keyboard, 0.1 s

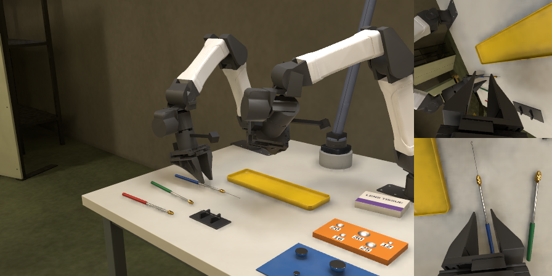R -19 471 1209, 19 96 -18, -69 0 -72, 30. L 160 358 1124, -27 67 69, -6 70 -71, 28. Camera 498, -1 28 96, 100 4 0

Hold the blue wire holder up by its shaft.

R> f5
